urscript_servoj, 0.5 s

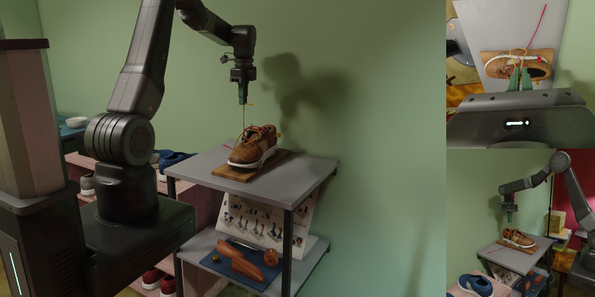R joints -8 39 67 2 74 -84, 629 17 1024, -1 3 -100, 100 3 -1, 5. Torso joints 451. Base. Camera -422 -623 1253, 78 54 -32, 57 -82 -3
servoj([-0.1333, 0.6857, 1.1607, 0.0287, 1.2995, -1.4714])
rq_move(244)
set_torso([0.451])
set_base([0.000, 0.000, 0.0000])

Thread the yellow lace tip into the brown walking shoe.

servoj([0.0210, 0.7726, 1.1703, 0.1839, 1.2481, -1.8739])
rq_move(255)
set_base([0.000, 0.000, 0.0002])
